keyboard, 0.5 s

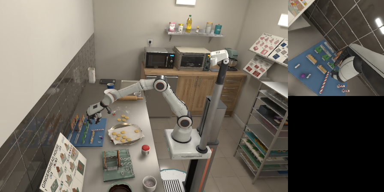R -365 968 1329, -9 98 19, -97 -5 -22, 9, tips 22 43 177, 22 86 178, 9 61 106, -14 57 93, -30 55 85. Base. Camera 1100, 3 46 89, 100 -6 0

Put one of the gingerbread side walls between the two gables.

> a71 f14 w90 i1 e2 j1 x3 thumb 0 3 1 index 0 2 1 middle -1 1 1 ring 0 0 2 little -1 1 1
